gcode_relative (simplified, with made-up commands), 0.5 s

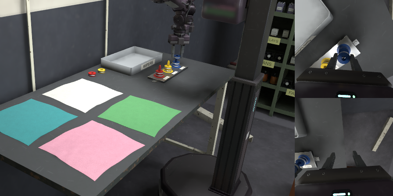R 388 -363 96, 0 0 -100, 0 -100 0, 56. L 337 -153 76, -1 0 -100, -71 -71 0, 39. Base. Camera -427 1556 671, 43 -79 -43, -86 -51 8

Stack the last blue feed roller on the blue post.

T2 G91 G1 X0.1 Y0.1 Z-12.8 A0.0 B0.0 C0.0 S30.3
